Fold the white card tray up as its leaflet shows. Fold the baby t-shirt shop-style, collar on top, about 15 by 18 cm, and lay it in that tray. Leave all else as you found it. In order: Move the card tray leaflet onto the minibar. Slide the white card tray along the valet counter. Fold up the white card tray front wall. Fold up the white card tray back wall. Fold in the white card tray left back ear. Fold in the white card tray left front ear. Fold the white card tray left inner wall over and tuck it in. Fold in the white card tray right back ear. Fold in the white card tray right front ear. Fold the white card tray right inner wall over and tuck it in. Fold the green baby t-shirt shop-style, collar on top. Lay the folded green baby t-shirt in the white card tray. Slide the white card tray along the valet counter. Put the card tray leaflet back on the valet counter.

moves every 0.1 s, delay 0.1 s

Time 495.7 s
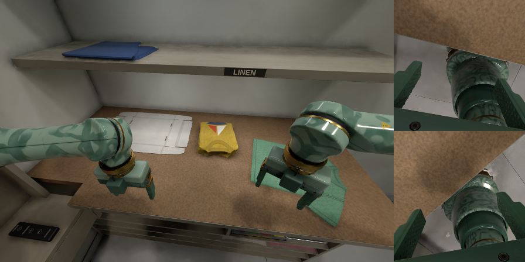C540 R551596294500600499582500442090e619535268 L456606298500600500600500491091e385550285 E506540

R500519499e502520505 L500518499e499513506
R500516499501500500500e503520505 L500516500e499511507
R500511499e503517504 L500511499501500500500e499507507
Le498500503
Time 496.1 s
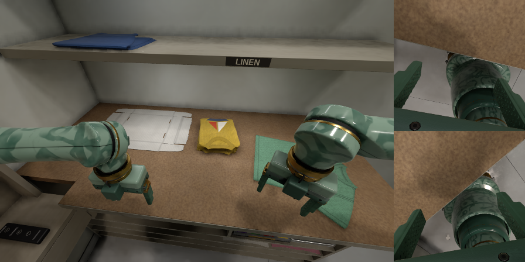C540 R550593290500600500582500442090e619535266 L456604294500600500600500491091e384546284 E506540

hold
hold
hold
R500501500
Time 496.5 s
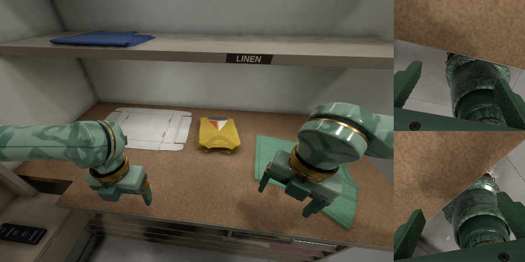C540 R550593290500600500582500442090e619534266 L456603294500600501600500491091e384545284 E506540

L500500500
L498500503
L497501508502500500500
L495502516504500500500
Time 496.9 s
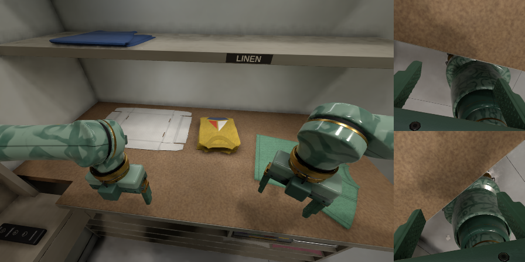C540 R550593290500600500582500442090e619534266 L455604296500600501600500491091e384545284 E506540

L493502523505500500500
L491502530506500499500
L490502534507500499500
L489503536508500499500
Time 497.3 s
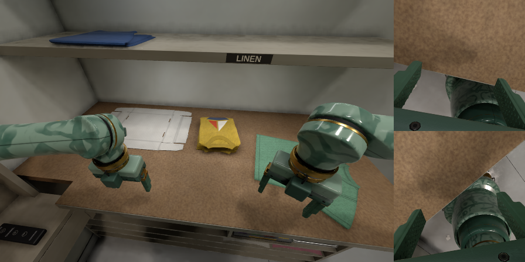C540 R550593290500600500582500442090e619535266 L451605308501600510600500490091e382547282 E506540

L490502536508500499500
L489502535508500499500
L489502535508500499500
L489503536508500500500
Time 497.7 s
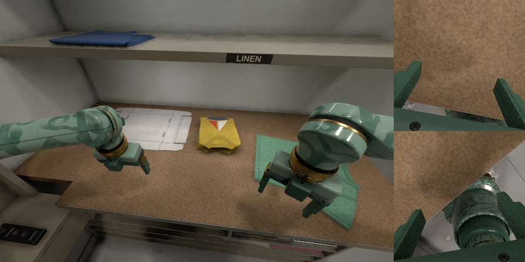C540 R550593290500600500582500442090e619535266 L447606324502598521600500490091e381549280 E506540

L490503536508500500500
L490502536508500499500
L490502535508500499500
L490502535508500499500
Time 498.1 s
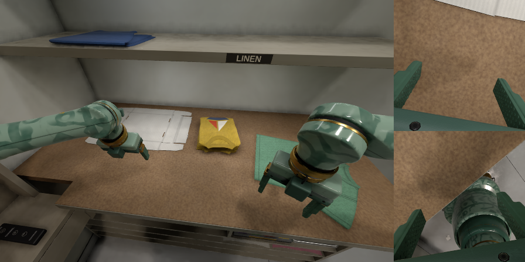C540 R550593290500600500582500442090e619534266 L442607339503595531600500490091e382551281 E506540

L490502536508500499500
L490502536508500499500
L490502535507501499500
L490503535506501499500
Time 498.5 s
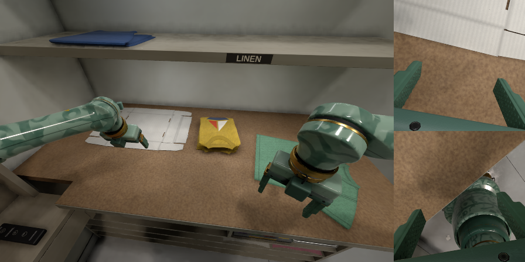C540 R550593290500600500582500442090e619534266 L438609355504591541599500490091e383554282 E506540

L491505535505500499500
L492507534504500500500
L493507533503500500500
L492508533
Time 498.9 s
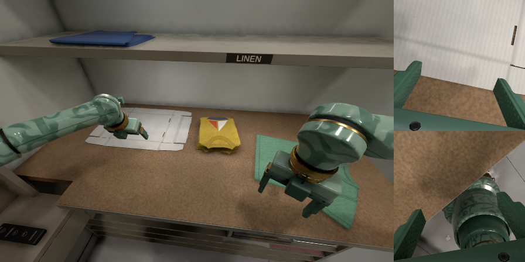C540 R550593290500600500582500442090e619534266 L434612369504589546599500489091e389557286 E506540

L492509533
L494511532
L495512531
L497513528501500499500
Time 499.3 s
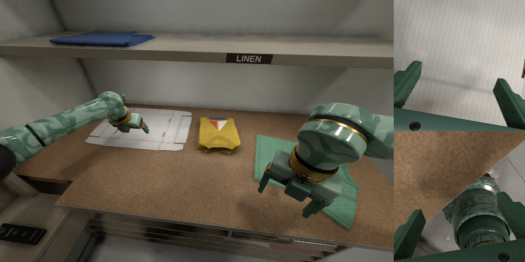C540 R550593290500600500582500442090e619534266 L430617384504589546599501490091e399560293 E506540

L498512522
L500510514
L501506508
L501503504
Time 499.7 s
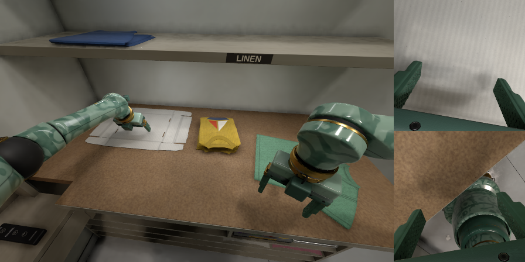C540 R550593290500600500582500442090e619534266 L429621390505588546599500489091e406562297 E506540

hold
hold
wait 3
L501498499
hold
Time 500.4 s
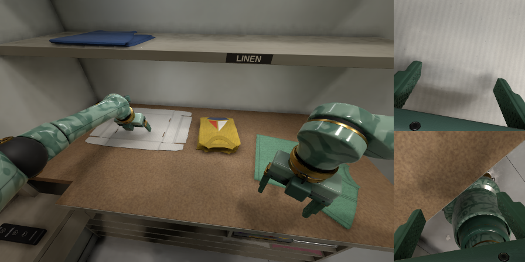C540 R550593290500600500582500442090e619535266 L429622391505588547599500490091e407562297 E506540

hold
hold
L500501500
L500503500
hold
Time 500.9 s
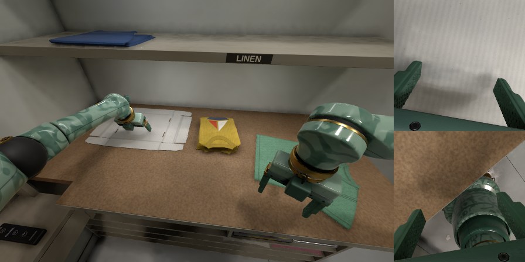C540 R550593290500600500582500442090e619535266 L430622391505588547599500490091e407562297 E506540

hold
hold
L500501499
L500502500
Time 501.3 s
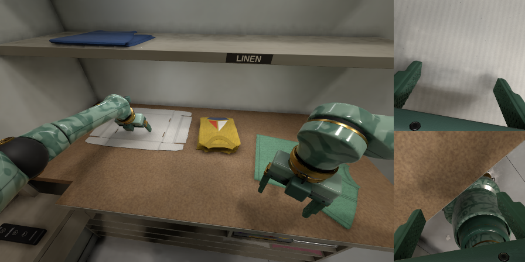C540 R550593290500600500582500442090e619535266 L430623391505588547599500490091e407562297 E506540

L500502500
hold
hold
hold
L500501499
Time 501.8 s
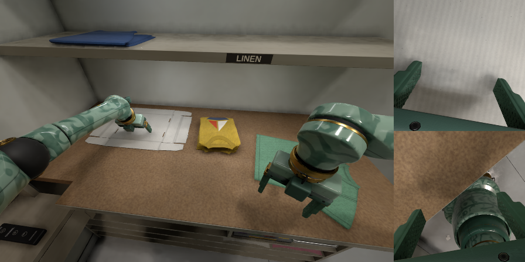C540 R550593290500600500582500442090e619535266 L430623391505588547599500490091e407563297 E506540

L500502499
L500502499
Le500497502
hold
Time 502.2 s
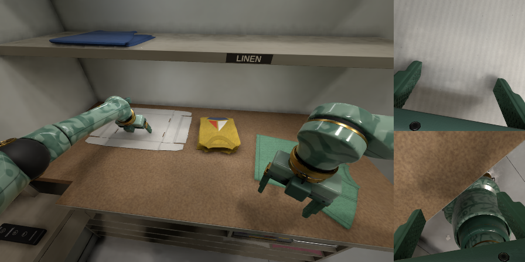C540 R550593290500600500582500442090e619535266 L430624391505588547599500490091e407563297 E506540

L499499500
hold
hold
L501501500
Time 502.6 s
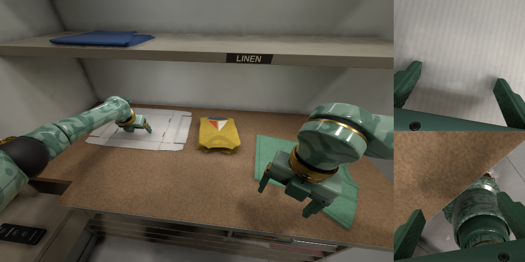C540 R550593290500600500582500442090e619534266 L429624391505588547599500490091e407562297 E506540

L501502500
L500501499
hold
hold
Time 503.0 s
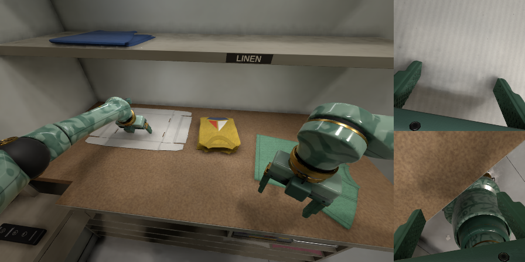C540 R550593290500600500582500442090e619534266 L430625391505588547599500490091e408563297 E506540

hold
L500501500
L500503500
hold
hold
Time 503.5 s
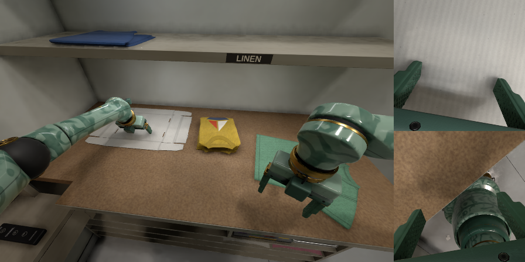C540 R550593290500600500582500442090e619535266 L429625391505588547599500490091e408563297 E506540

L500502499499500500500
hold
hold
L500502497
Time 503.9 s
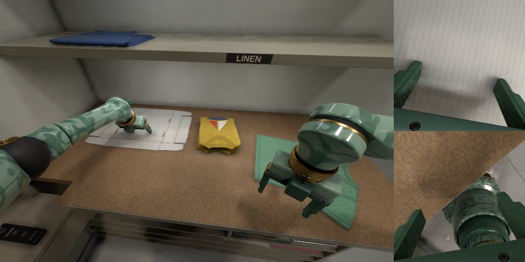C540 R550593290500600500582500442090e619535266 L429625391505588546599500490091e408563297 E506540

L500502493
L499502487
L498502481
L498502477
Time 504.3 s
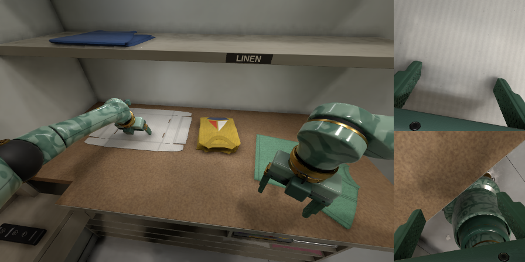C540 R550593290500600500582500442090e619535266 L429625386505588547599500490091e402563294 E506540

L498503474
L498503472
L498503472
L498503472
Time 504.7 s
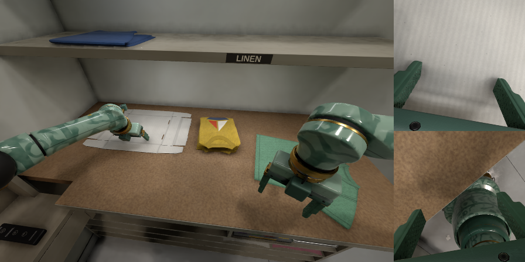C540 R550593290500600500582500442090e619535266 L429625376505588547599500489091e392563288 E506540

L498503472
L498503472498500501500
L498503472
L498504472
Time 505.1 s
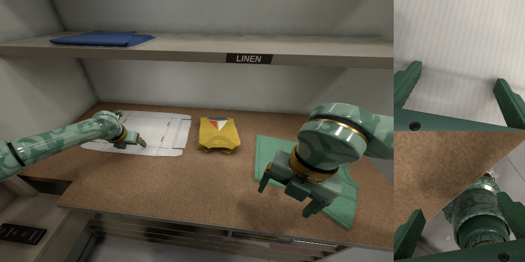C540 R550593290500600500582500442090e619535266 L429625365505588547599500490090e385562281 E506540

L498504472
L498504472
L498504472499500501500e487494487
L498504471
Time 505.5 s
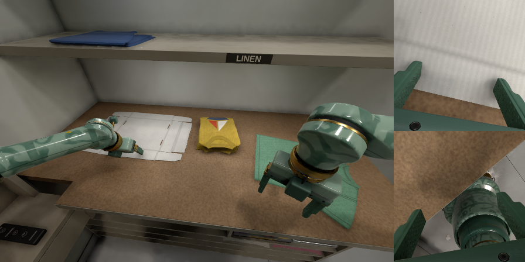C540 R550593290500600500582500442090e619535266 L428625354505588548600499490090e379560275 E506540

L498504471
L498504472
L498505472
L498505474
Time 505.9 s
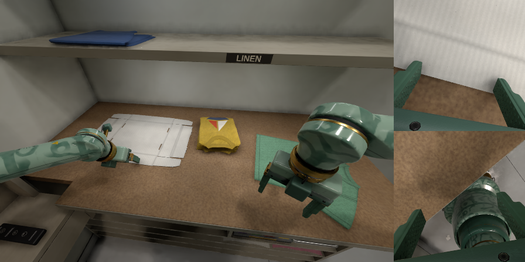C540 R550593290500600500582500442090e619534266 L428625343506588548600499490090e374558269 E506540

L498505477
L499502484
L499502488
hold
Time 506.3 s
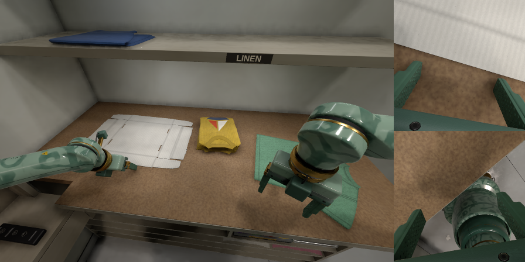C540 R550593290500600500582500442090e619534266 L428625336505588548600499490091e372558265 E506540

hold
hold
L499499497
L499496498
L500491501498501501500
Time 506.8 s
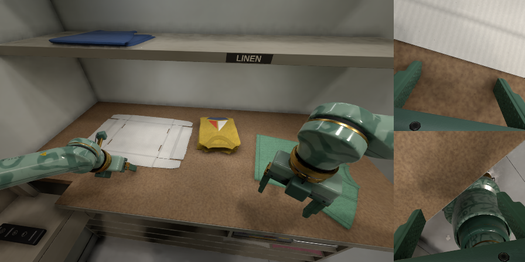C540 R550593290500600500582500442090e619534266 L427625335505588547600499490091e371557265 E506540

L501488505497500501500
L501489510495500501500
L501492515493500501500
L501496518491500501500
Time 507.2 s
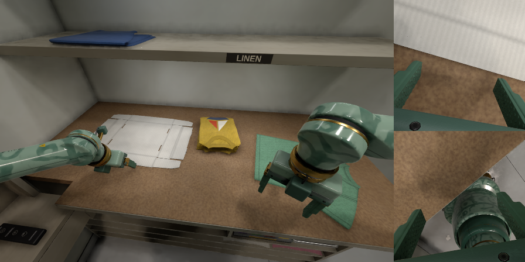C540 R550593290500600500582500442090e619534266 L428621339504591542599500490091e374556269 E506540

L501497521489500501500
L502498522489501501500
L502498522489501501500
L501498521489500501500
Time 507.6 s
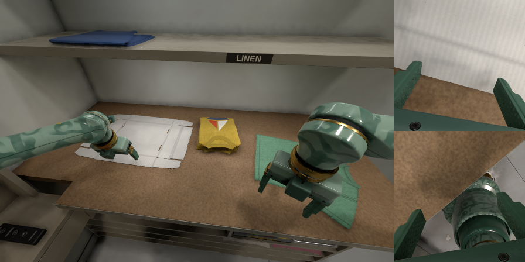C540 R550593290500600500582500442090e619534266 L428620348503596527599500489091e382557280 E506540

L501498521489500501500
L502498522490500501500
L502498522490500501500
L501500521491500501500
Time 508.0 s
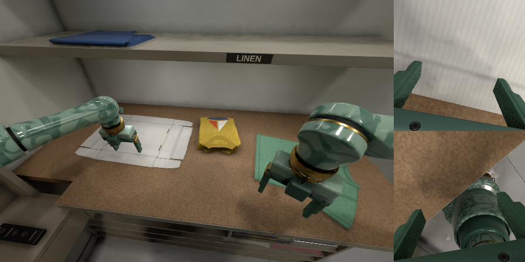C540 R550593290500600500582500442090e619534266 L428620358501599511599500489091e394556291 E506540

L501504518492500501500
L501507514495500501500
L500510511498500501500
L500509507
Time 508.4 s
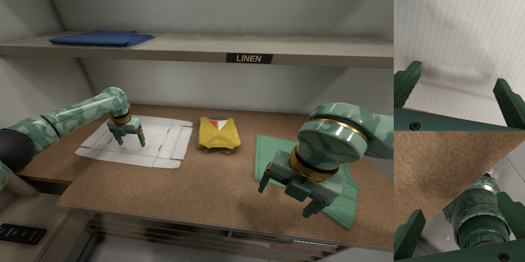C540 R550593290500600500582500442090e619534266 L429622365500600500599500489091e406557298 E506540

L500506504
hold
L499501500
hold
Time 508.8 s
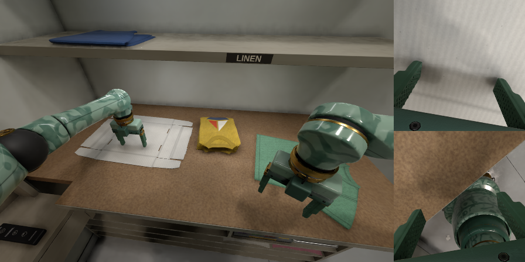C540 R550593290500600500582500442090e619534266 L429625367500600500599500489091e408558298 E506540

hold
L500500500
L500502500
hold
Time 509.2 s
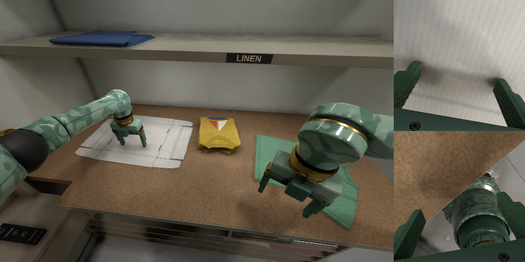C540 R550593290500600500582500442090e619534266 L429625367500600500599500489091e408559298 E506540

hold
hold
L500500499
L500502499
hold
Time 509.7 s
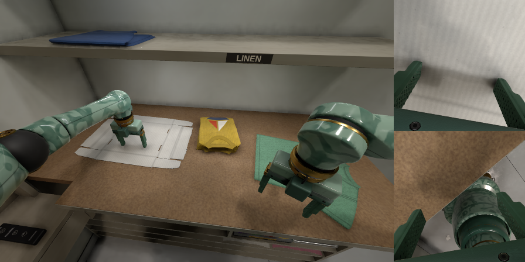C540 R550593290500600500582500442090e619534266 L429626367500600500599500489091e408559298 E506540

hold
hold
L500501500
L500502500
hold
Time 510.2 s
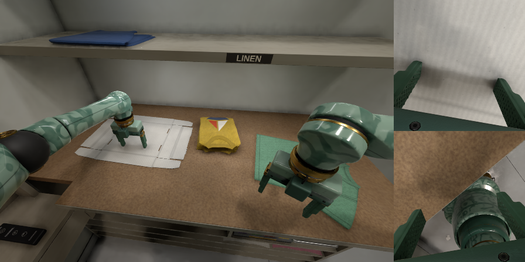C540 R550593290500600500582500442090e619534266 L429626367500600500599500489091e409559299 E506540

hold
L500503499499500500500
L500504499
L500505499
hold
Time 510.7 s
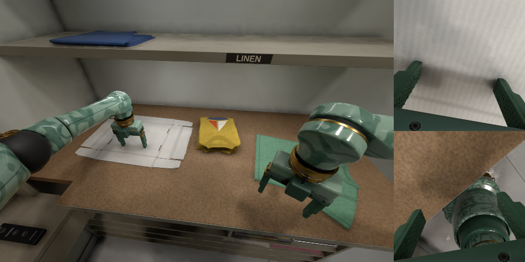C540 R550593290500600500582500442090e619535266 L429627367500600500599500489091e409559299 E506540

hold
L500505498
L500505497
L500505494
L499505491
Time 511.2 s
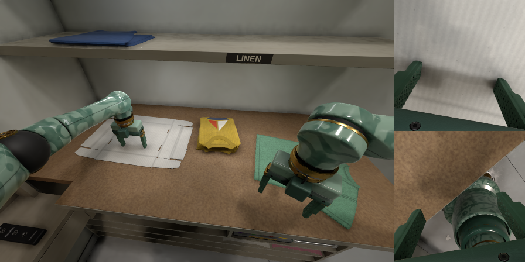C540 R550593290500600500582500442090e619534266 L429626366500600500599500489090e408559298 E506540

L498505489
L498505488
L498505488
L498505488
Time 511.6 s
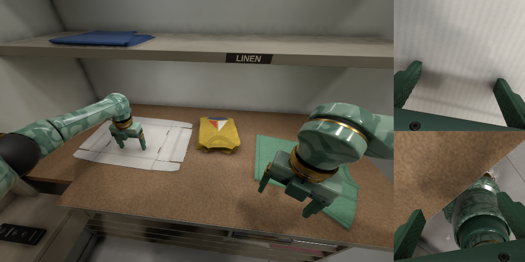C540 R550593290500600500582500442090e619534266 L428626363500600500599500489090e403559296 E506540

L498505488e490498494
L498505488
L497505488
L498505488
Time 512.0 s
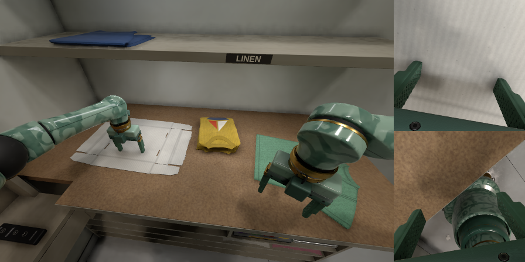C540 R550593290500600500582500442090e619535266 L428627359500600500599500489090e399559294 E506540

L498505488
L498505489
L498505492
L499505494
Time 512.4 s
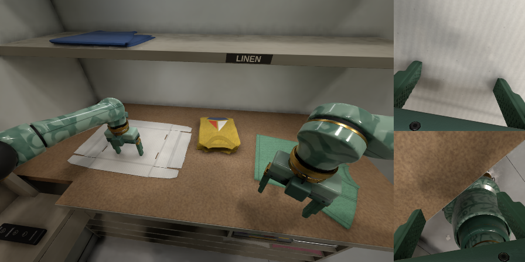C540 R550593290500600500582500442090e619535266 L428627356500600500599500489090e396558292 E506540

hold
hold
hold
L499505495
L498505492
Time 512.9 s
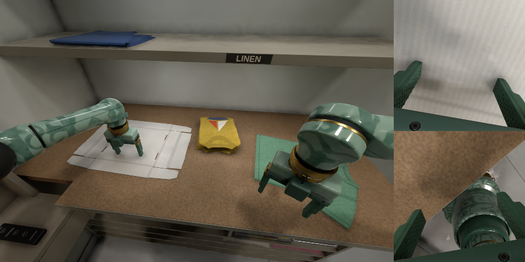C540 R550593290500600500582500442090e619535266 L428627355500600500599500489090e395558291 E506540

L498505487
L498504482
L497504478499499501500
L497504476
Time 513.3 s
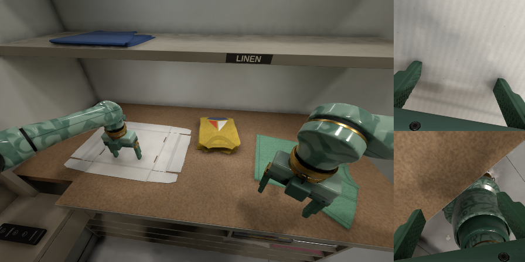C540 R550593290500600500582500442090e619535266 L427626349500600500599500490091e391558288 E506540

L497504475
L497504474
L497504475499500501500
L497504475499499501500
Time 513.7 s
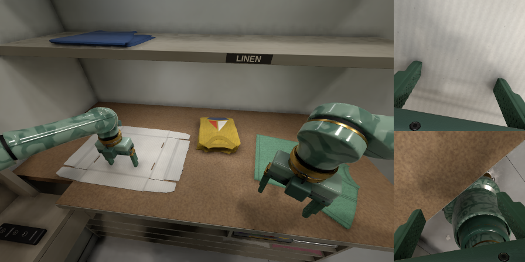C540 R550593290500600500582500442090e619535266 L426626339500600500600500491091e384557282 E506540

L498504474
L498505474
L497505475499500501500
L497505474499499501500
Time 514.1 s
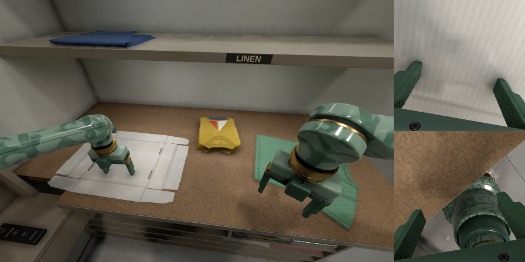C540 R550593290500600500582500442090e619535266 L426626329500600501600500492091e379556276 E506540

L497505474
L498505474
L498505474499500501500
L497505474
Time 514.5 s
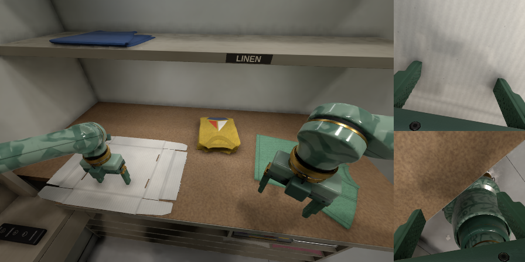C540 R550593290500600500582500442090e619535266 L425626319500600501600500493091e374555270 E506540

L497506474
L499506475499500501500
L502506477
L504506479498499501500
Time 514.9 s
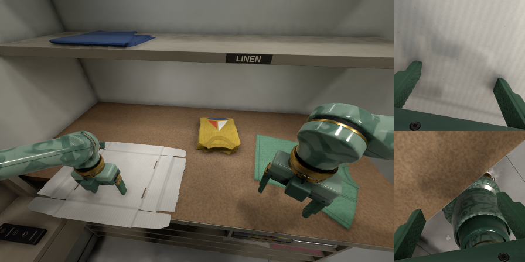C540 R550593290500600500582500442090e619535266 L425626310501600501600500494091e371554265 E506540

L508506482
L512506485
L516506488499501501500
L520506490
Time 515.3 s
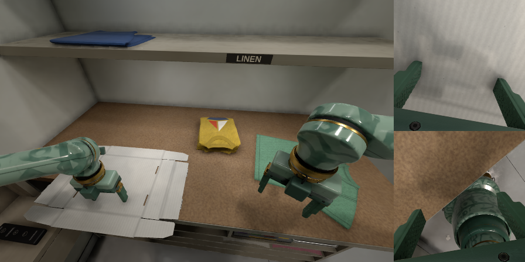C540 R550593290500600500582500442090e619535266 L430626305501600501600499495090e371554266 E506540

L523506492
L524506494
L524506495
L524506495
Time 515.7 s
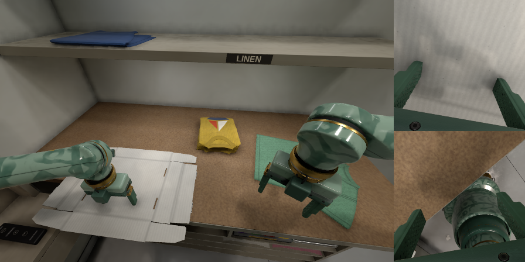C540 R550593290500600500582500442090e619535266 L439626303501600500600499495089e376557272 E506540

L525506495
L525506495
L524506495
L524506495
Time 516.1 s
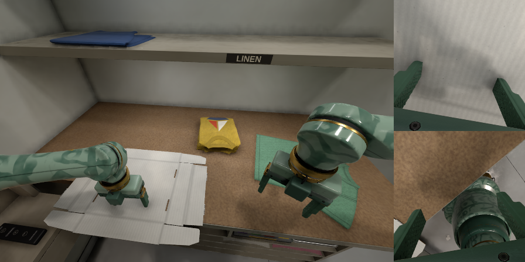C540 R550593290500600500582500442090e619535266 L449626302501600500600499495089e381559279 E506540

L524506495
L524506495
L524506495
L524506495
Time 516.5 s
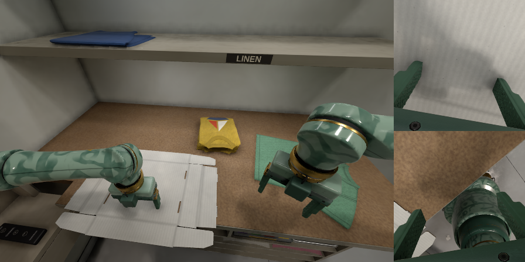C540 R550593290500600500582500442090e619535266 L459626300501600499600499495089e389561285 E506540

L524506496
L524506496
L524506495
L524506495
